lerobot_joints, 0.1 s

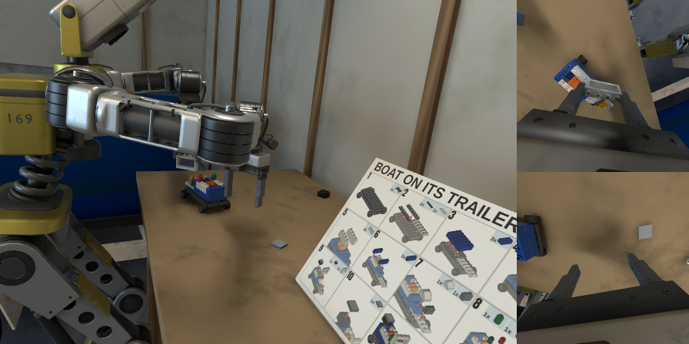R joints 84 42 -87 109 86 -91 33, 414 -149 102, 0 0 -100, 56 -83 0, 86. L joints 96 29 -88 125 97 -91 -33, 308 59 157, 0 0 -100, -78 63 0, 63. Torso joints 335. Base. Camera 118 -970 419, 36 89 -27, 93 -35 9
{"right_j1.pos": 84.4, "right_j2.pos": 41.9, "right_j3.pos": -86.5, "right_j4.pos": 109.1, "right_j5.pos": 86.2, "right_j6.pos": -91.1, "right_j7.pos": 32.9, "right_grip.pos": 79, "left_j1.pos": 96.1, "left_j2.pos": 28.7, "left_j3.pos": -88.0, "left_j4.pos": 124.7, "left_j5.pos": 97.1, "left_j6.pos": -91.1, "left_j7.pos": -32.6, "left_grip.pos": 57, "t1.pos": 334.5, "forward.pos": 0.0, "left.pos": 0.0, "turn_left.pos": 0.0}

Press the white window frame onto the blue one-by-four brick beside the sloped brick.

{"right_j1.pos": 84.4, "right_j2.pos": 41.9, "right_j3.pos": -86.6, "right_j4.pos": 109.1, "right_j5.pos": 86.2, "right_j6.pos": -91.1, "right_j7.pos": 32.9, "right_grip.pos": 79, "left_j1.pos": 98.3, "left_j2.pos": 30.4, "left_j3.pos": -88.2, "left_j4.pos": 120.7, "left_j5.pos": 99.1, "left_j6.pos": -91.5, "left_j7.pos": -17.1, "left_grip.pos": 48, "t1.pos": 335.0, "forward.pos": -0.1, "left.pos": 0.0, "turn_left.pos": 0.0}
